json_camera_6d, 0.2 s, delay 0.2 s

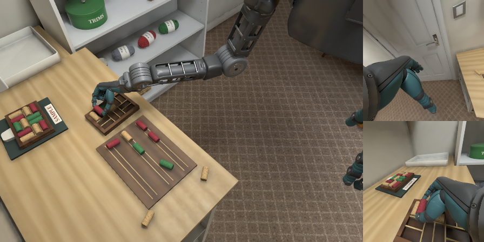R -316 -52 976, -46 83 32, -74 -55 37, 28, tips 15 15 125, 15 72 125, 6 44 64, -10 42 56. L 277 44 412, -11 56 82, 35 -75 56, 96, tips 15 12 123, 21 -106 124, 4 -106 125, -13 -107 122. Base. Camera 817, -1 -58 -82
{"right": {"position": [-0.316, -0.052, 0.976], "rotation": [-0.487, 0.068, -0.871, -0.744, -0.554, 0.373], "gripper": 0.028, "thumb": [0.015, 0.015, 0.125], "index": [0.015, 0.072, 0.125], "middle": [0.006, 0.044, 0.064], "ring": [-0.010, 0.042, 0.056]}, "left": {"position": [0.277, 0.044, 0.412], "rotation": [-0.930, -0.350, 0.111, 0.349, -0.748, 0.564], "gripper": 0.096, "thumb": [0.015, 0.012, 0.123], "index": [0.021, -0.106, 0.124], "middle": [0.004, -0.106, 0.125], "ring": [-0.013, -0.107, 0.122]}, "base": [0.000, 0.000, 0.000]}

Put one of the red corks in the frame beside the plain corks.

{"right": {"position": [-0.316, -0.050, 0.977], "rotation": [-0.487, 0.067, -0.871, -0.744, -0.555, 0.373], "gripper": 0.013, "thumb": [0.016, 0.025, 0.124], "index": [0.016, 0.062, 0.124], "middle": [0.006, 0.044, 0.064], "ring": [-0.010, 0.042, 0.056]}, "left": {"position": [0.277, 0.044, 0.412], "rotation": [-0.930, -0.350, 0.111, 0.349, -0.748, 0.564], "gripper": 0.096, "thumb": [0.015, 0.012, 0.123], "index": [0.021, -0.106, 0.124], "middle": [0.004, -0.106, 0.125], "ring": [-0.013, -0.107, 0.122]}, "base": [0.000, 0.000, 0.000]}
